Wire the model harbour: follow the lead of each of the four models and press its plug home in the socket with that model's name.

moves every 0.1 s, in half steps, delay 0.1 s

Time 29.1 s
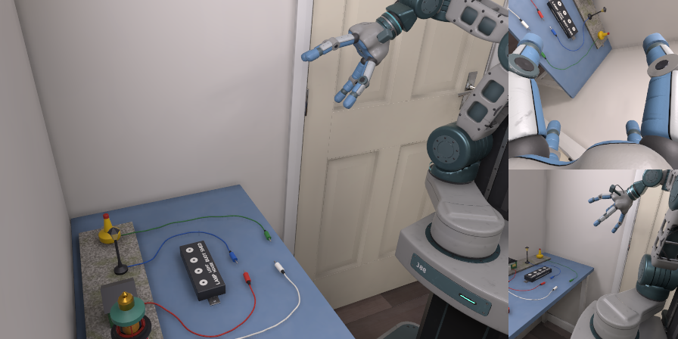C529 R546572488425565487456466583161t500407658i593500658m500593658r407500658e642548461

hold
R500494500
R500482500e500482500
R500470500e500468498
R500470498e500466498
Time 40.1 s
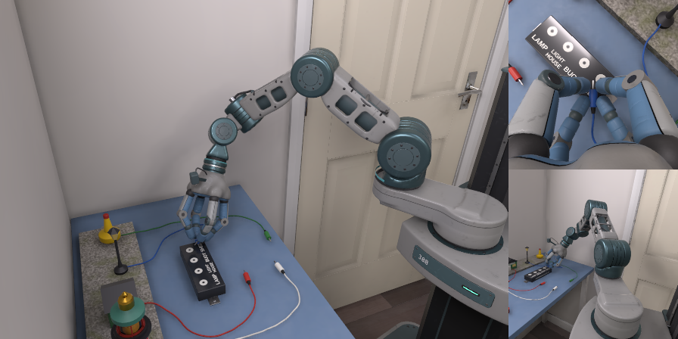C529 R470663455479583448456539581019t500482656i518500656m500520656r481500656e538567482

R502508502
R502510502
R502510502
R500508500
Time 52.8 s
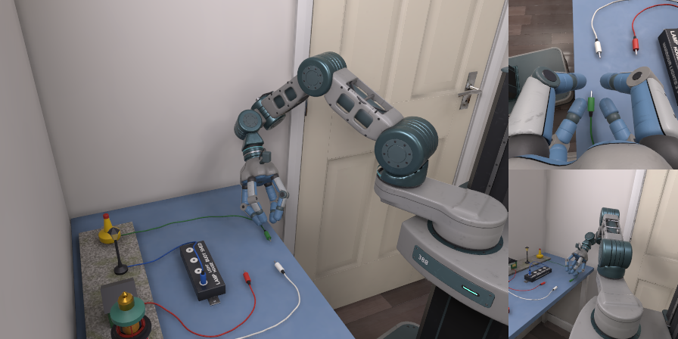C529 R514661471522569431417550524034t500474658i526500658m500526657r473500657e545575501

R500504500500500498500
hold
hold
R500506500
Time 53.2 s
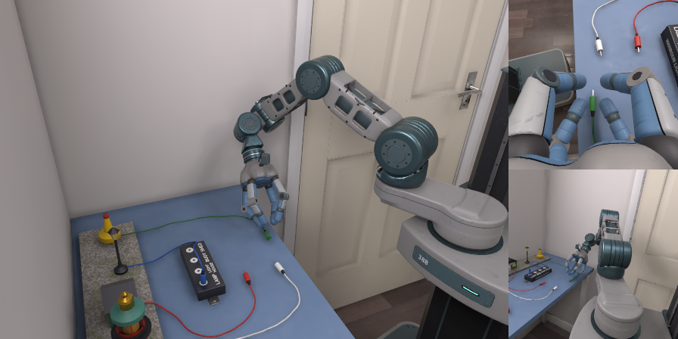C529 R514662471523569431418551524034t500474658i526500658m500526657r473500657e545576502

R500516500
R500528500
R500536500
R500534500
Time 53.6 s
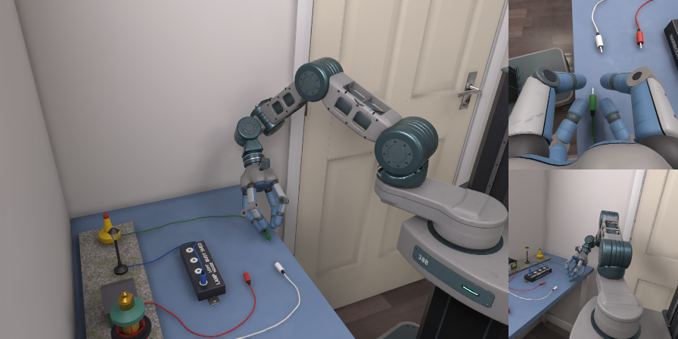C529 R514667472523569431418551524034t500474658i526500658m500526657r473500657e544579502

R500526500
R500518500502502500500
R500512500
Rr500500501
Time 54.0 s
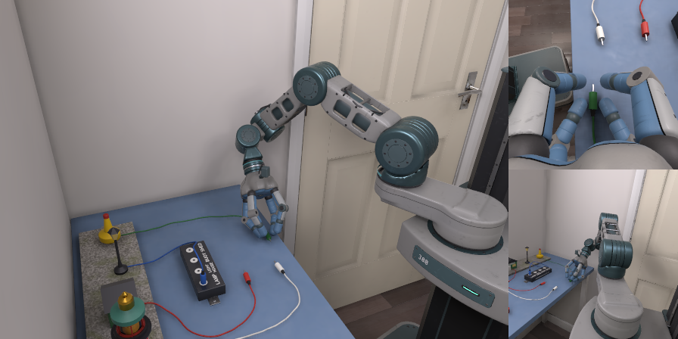C529 R514671472522569431418551525032t500474658i526500658m500525656r475500656e543580503

R498506500r498500502
R498506500500500500500m500503502
Rm500504503
Rm500505503r494500503
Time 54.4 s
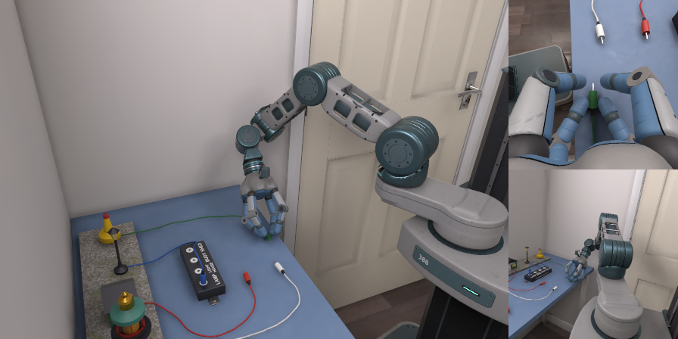C529 R514672472522569432418551525030t500474658i526500658m500523656r478500656e543581503

Rm500506503
Rm500507503r493500503
Rt500511500i489500500m500493502r507500502
Rt500503499i496500499m500499500r501500500
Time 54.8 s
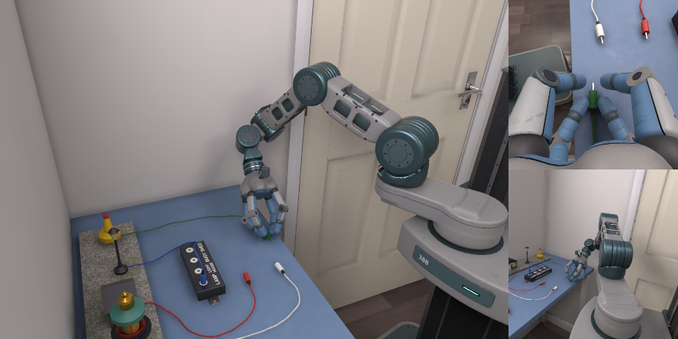C529 R514672472522570432418551525026t500476658i524500658m500521657r479500657e543580503

Rt500504499i494500498m500496499r504500499
R502504496t500500499m500498498r502500498
R502504498
R500504498
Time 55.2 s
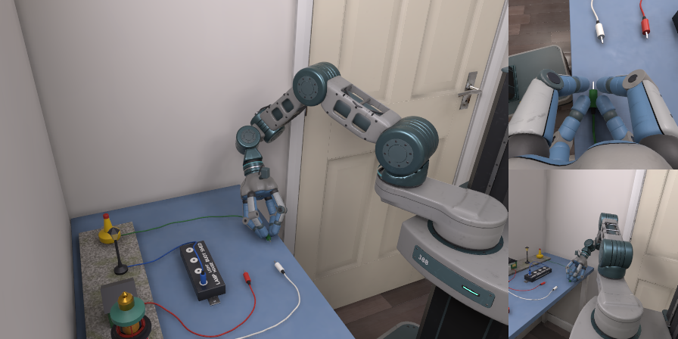C529 R514672472522569432418551525020t500480657i519500656m500519656r481500656e543581503

R500504498
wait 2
R500506498
R500502498
R500498500
R498490498
R494478498
R482466494500506500500
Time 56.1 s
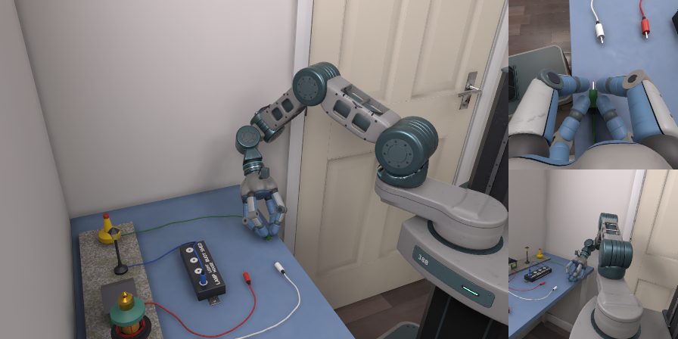C529 R513671471522569432418551525021t500480657i519500656m500519656r481500656e543580502

R458458489502518500500
R438460481504530500500
R425468478504536502500
R421476476502540502500
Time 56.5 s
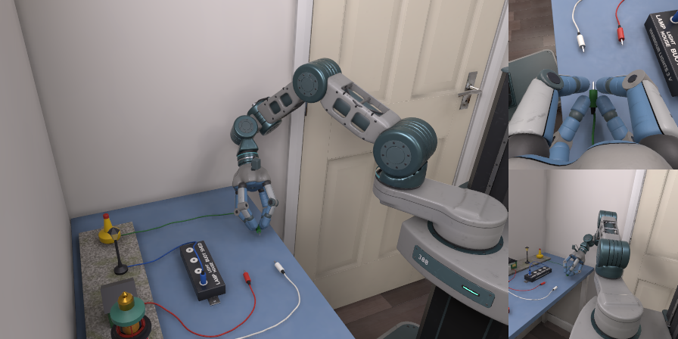C529 R503663469512571431423550539021t500480657i519500656m500519656r481500656e542576498

R417484476500540502500
R417490474500540500500
R419496472498540502500
R423500470496540502500e490492480
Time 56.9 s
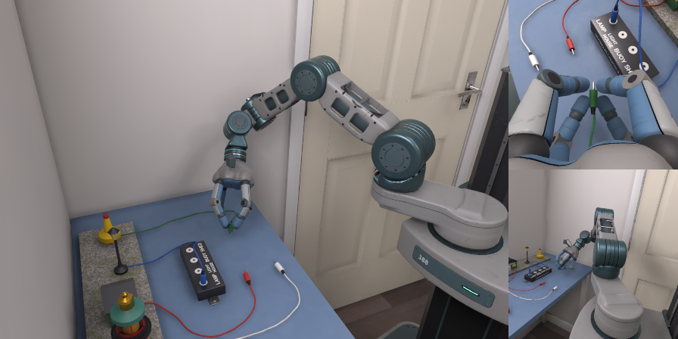C529 R485660463491572431437550559021t500480657i519500656m500519656r481500656e539574493

R433504470496536502500
R449508475498528502500
R467510477498516502500
R484510484498508502500
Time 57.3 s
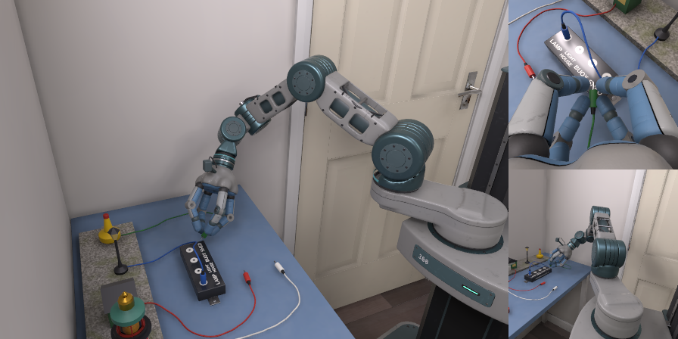C529 R472661457475570433451551571021t500480657i519500656m500519656r481500656e537574489

hold
hold
hold
R500500500
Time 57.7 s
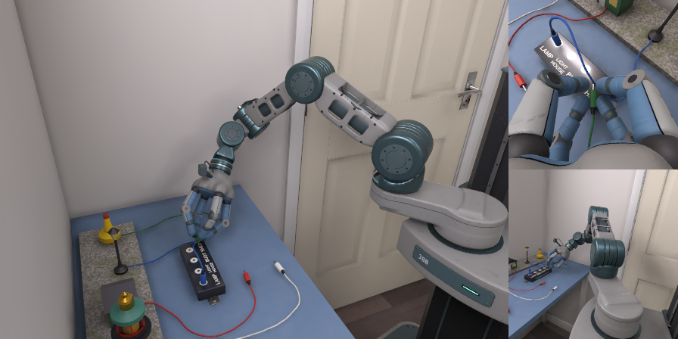C529 R471662456473569433452551571021t500480657i519500656m500519656r481500656e537574488

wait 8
R500506500
R500510502
R500514502502498500500
R500514502
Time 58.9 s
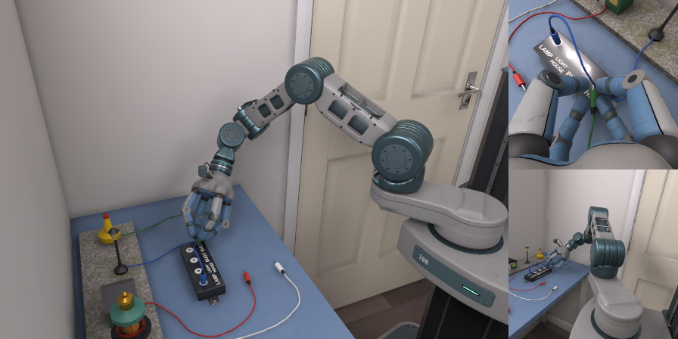C529 R471663456473569433452551571021t500480657i519500656m500519656r481500656e536575489

R500510500
R500506500
Rt500499500i501500500m500499500r501500500
R500498500t500498501i503500501m500502501r498500501
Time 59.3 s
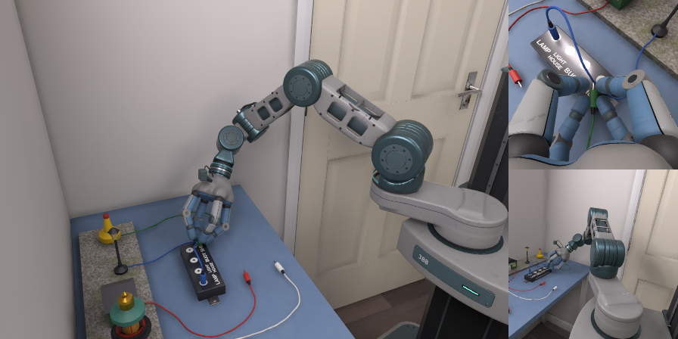C529 R471665456474570433452551571021t500480657i519500656m500519656r481500656e536576489

Rt500497501i505500502m500504501r496500501
Rt500497501m500504501r496500501
Rt500498500i503500501m500504501r496500501
Rr496500501
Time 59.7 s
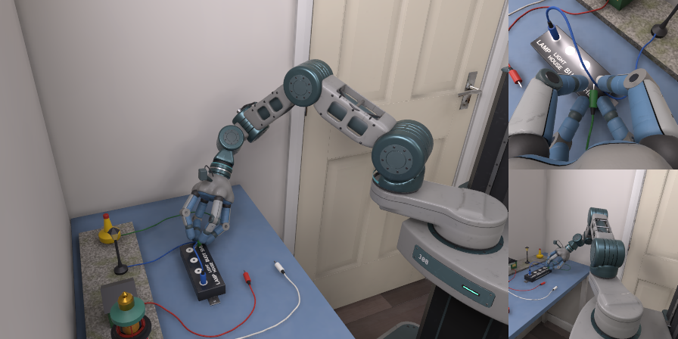C529 R471665456474570433452550571026t500477658i523500658m500522657r478500657e536576489

R500502502498500500500m500504501
R502504504494500502500r496500501
R504506512490502504500r496500501
R506510520486502504500m500504501
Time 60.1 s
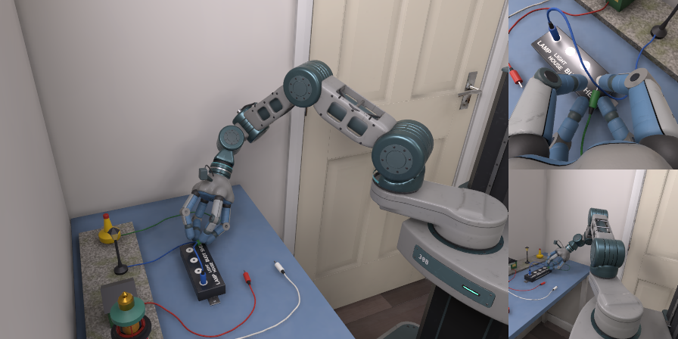C529 R471665456473567431451552570027t500476657i524500658m500522657r478500657e536578491

R509516522484502504500r495500501
R506516518486502506500m500502501r497500501
R504508508492502504500m500499500r501500500
hold
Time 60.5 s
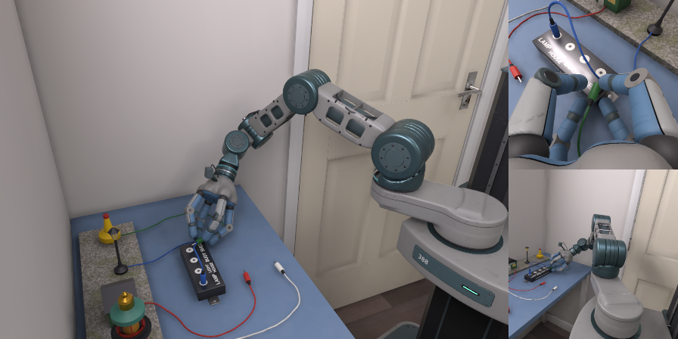C529 R472667460470559425450557565031t500476657i524500658m500526658r474500658e537585497

hold
Rr501500500
hold
hold
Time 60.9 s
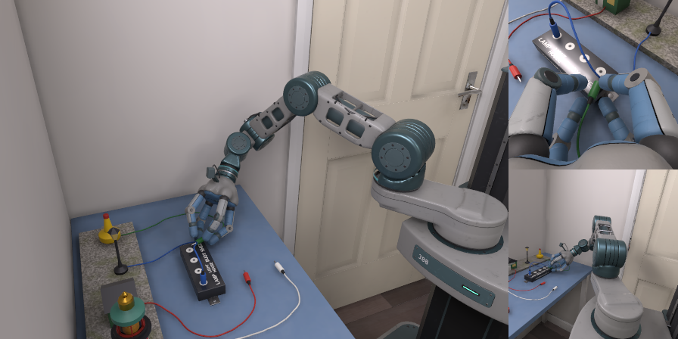C529 R472667460470559425450557565030t500476657i524500658m500525658r476500658e537585497

R502500500500512500500
R504498500500522500500
R506498500500526500500
R506500502500526500500t500505500i494500500m500494500r505500500
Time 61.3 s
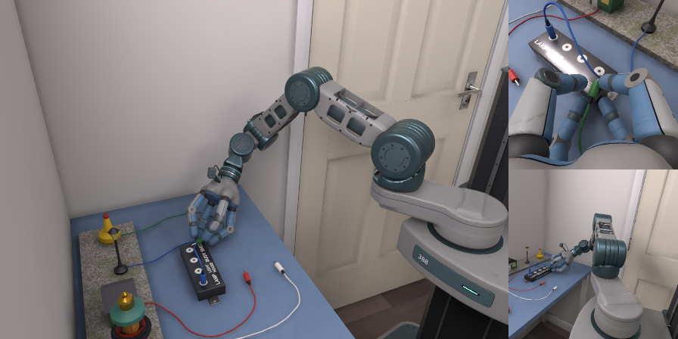C529 R473667460462559429457557570029t500476657i524500658m500524658r476500658e539579496

R506502502500522500500
R504500500500514500500t500505500i494500500m500494500r505500500
Rt500505500i494500500m500494500r506500500
R500500500500502500500t500505500i494500500m500494500r505500500
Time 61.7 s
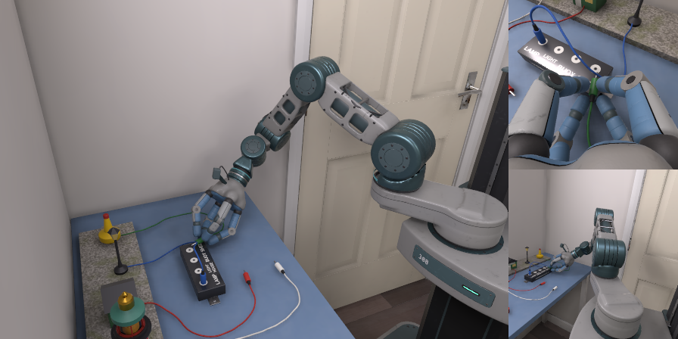C529 R473667460453559434467557575018t500482657i518500658m500518658r481500658e541575495

Rt500505500i494500500m500494500r506500500
Rt500505500i494500500m500494500r506500500
Rt500505500i494500499m500499499r501500499
Rt500501499i496500498m500496498r504500498
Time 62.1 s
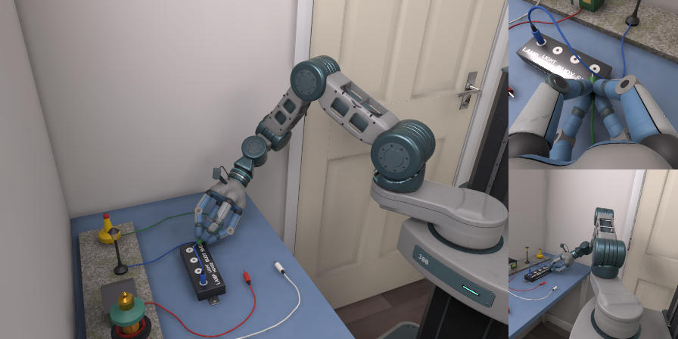C529 R473667461452559435467557575008t500487658i512500659m500514659r485500659e541575495

Rt500504497i492500495m500490495r509500495
R500498498t500505496i490500494m500488494r512500494
R500496500
R502490500t500505498r511500495
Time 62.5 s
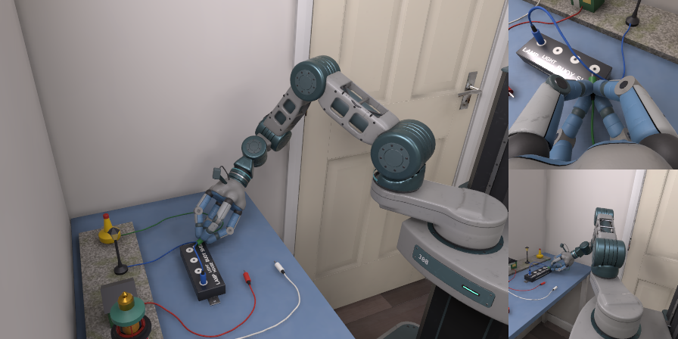C529 R473667460452559434467557575005t500489656i510500657m500513658r486500658e541574495

R506482502502498502500
R510474500508494506500
R514470498522482517500
R516466494537468527500i494500497m500490495
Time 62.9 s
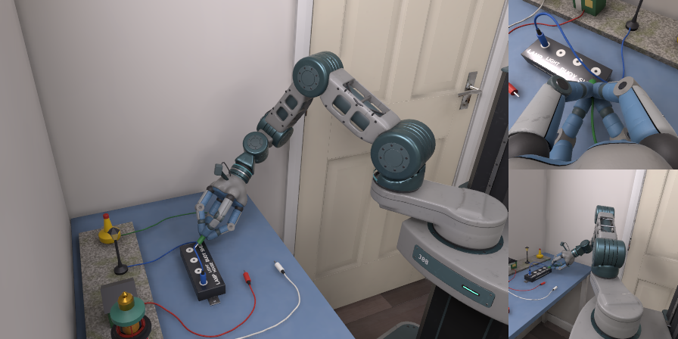C529 R475663461452560436463553576002t500491656i507500656m500512658r486500658e543569493

R514470490547460533500i493500496m500489494r512500494
R512474486551456535500t500503498i492500496m500488494r513500494
R510478484551454535500t500504498i491500495m500487493r514500493
R508482484549452533500
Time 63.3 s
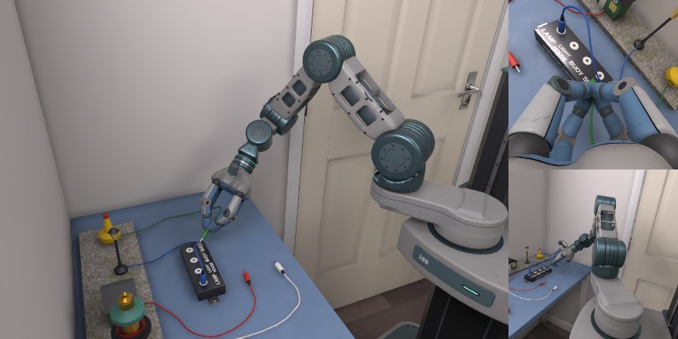C529 R478657459454569444432513572002t500491656i507500656m500512657r486500658e548557484

R506484484549450529500t500504498
R504486484549450527500
R502488482549448527500
R502492480549446525500e519478464
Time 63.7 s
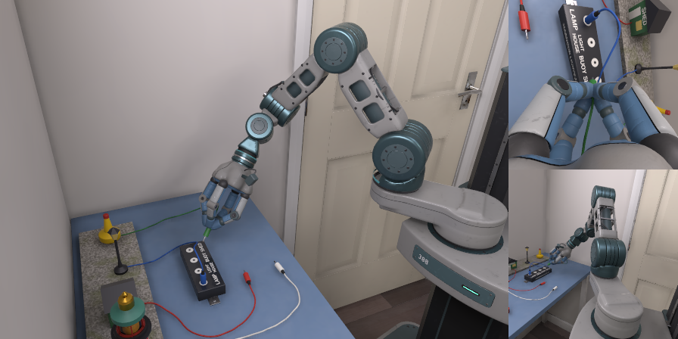C529 R479654456457577453412475540001t500492655i507500656m500512657r486500658e552551475

R500492480549444523500
R500492482547444521500
R495494478546442519500
R493498478546440517500
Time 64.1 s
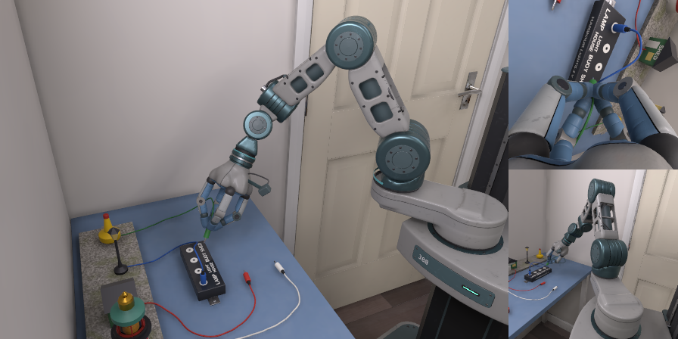C529 R479652452460584464412453490001t500492655i507500656m500512657r486500658e555547468

R491500478544440515500
R489500478544440513500
R485502474542438511500
R481504474540440507500
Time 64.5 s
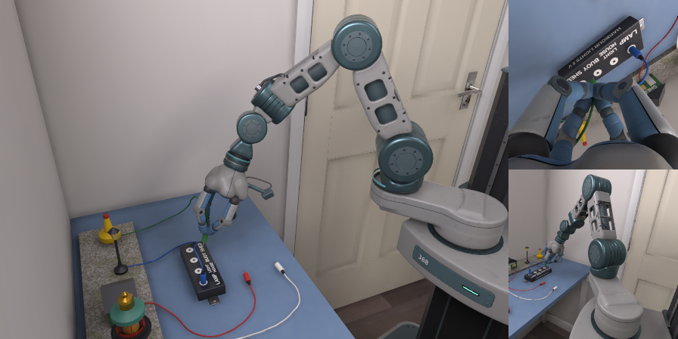C529 R477653447463590476434456439001t500492655i507500656m500512657r486500658e554547461

R477508477536446505500
R475510479530454503500
R476510483520470504500
R478510487510488502500
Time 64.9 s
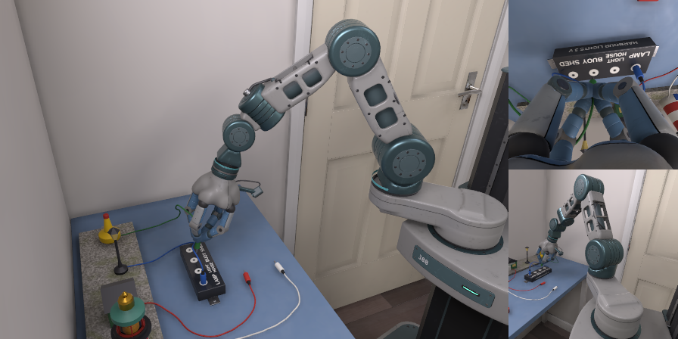C529 R472655443468593485464473411001t500492655i507500656m500512657r486500658e549549455

R488506492
R496502498500500500500
hold
hold
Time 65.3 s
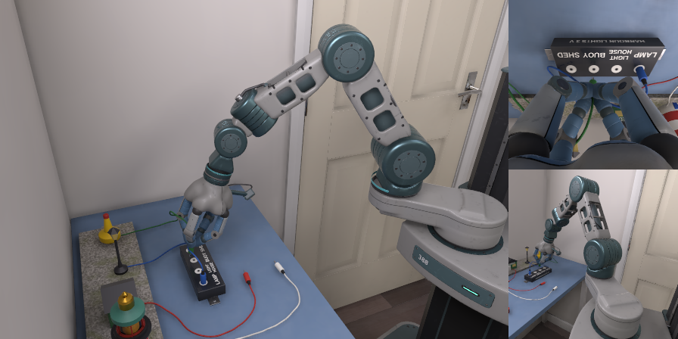C529 R470656442468594486467475409001t500492655i507500656m500512657r486500658e548550454

hold
R500498498506500492500
R500498498510500482500
R498502494511500476500
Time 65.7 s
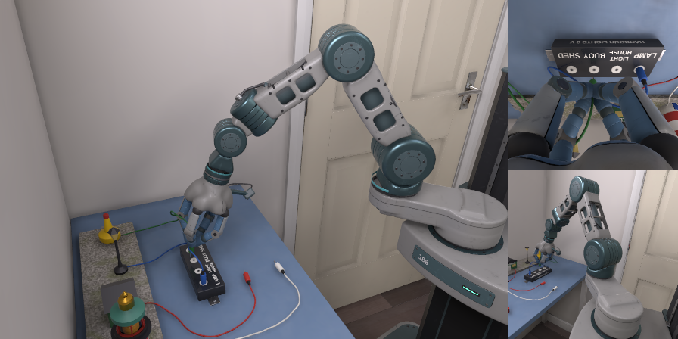C529 R470655442471595488466478408001t500492655i507500656m500512657r486500658e546551452

R498506496511500478500
R498508498510500484500
R500508498506500492500
hold
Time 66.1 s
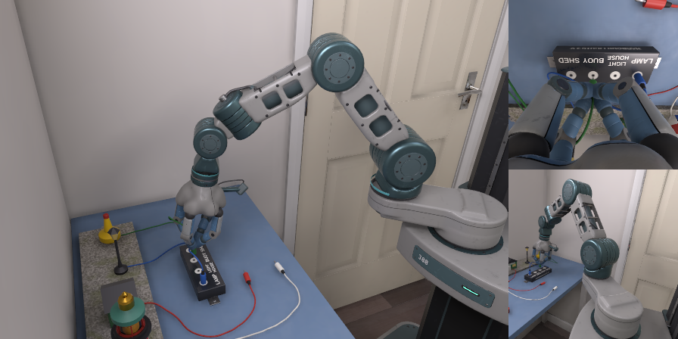C529 R470657441485599495464490407001t500492655i507500656m500512657r486500658e541554448

hold
hold
hold
R498504500
R498506498
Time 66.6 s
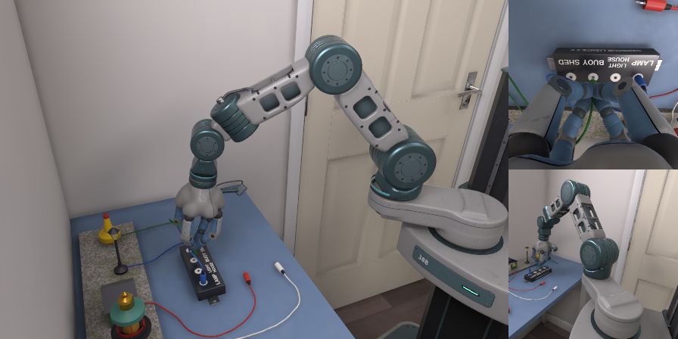C529 R470657441485599496464491407001t500492655i507500656m500512657r486500658e541554448

R498506498
R500504498
R500504500
R500504500
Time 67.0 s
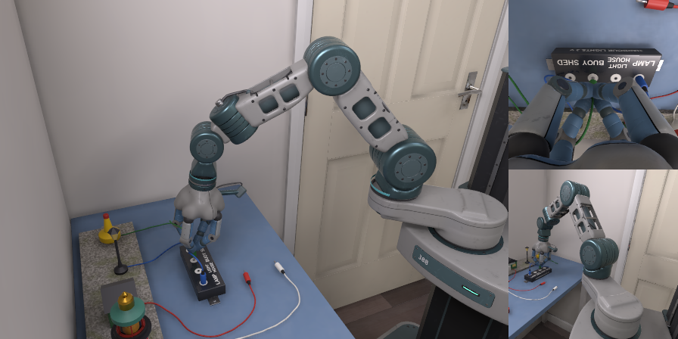C529 R470659441485599496464491407001t500492655i507500656m500512657r486500658e540555448

hold
hold
R500504500
R500508500
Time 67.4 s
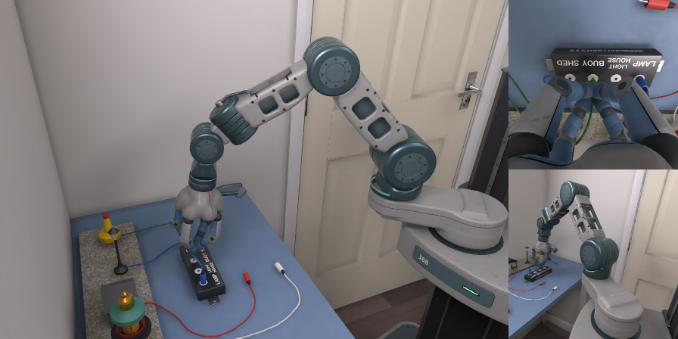C529 R470659441485599496464491407001t500492655i507500656m500512657r486500658e540555448

R500512500
R500516500
R502520500500500498500
R500520500
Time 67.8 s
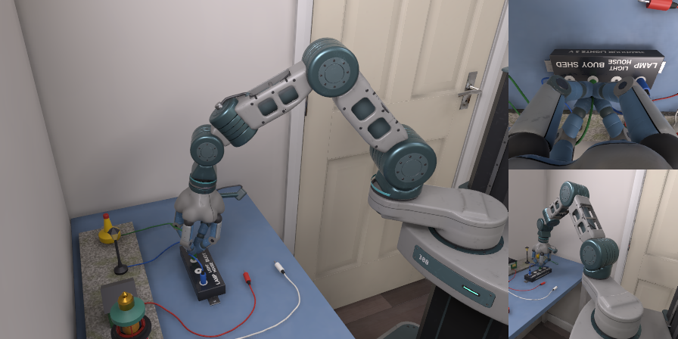C529 R470661441485599496464491407003t500490656i508500656m500511657r487500658e539556448

R502522500
R500524500
R502524500
Rt500504498i494500497m500492496r509500495
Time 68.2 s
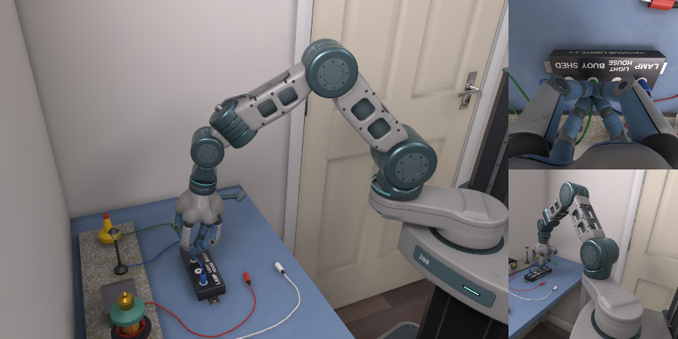C529 R470662441485599496464490407003t500489656i508500656m500511657r487500658e538556448

hold
Ri493500497m500491496r510500495
Rt500506498i492500496m500489495r512500495
R502512500t500504498i494500497m500492496r509500496
R502508500
R502506500t500503498i495500497m500493496r508500495
R502502500t500496500i503500500m500501499r500500498
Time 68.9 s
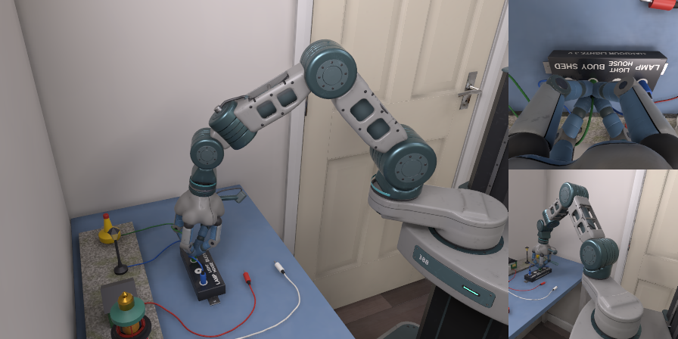C529 R470662441485599496464491407004t500489657i508500656m500511657r487500658e538556448

R502498500t500489501i513500501m500511500r491500500
Rt500486501i517500501m500514500r488500500
R500496500m500513500r489500500
Rm500507500r494500500
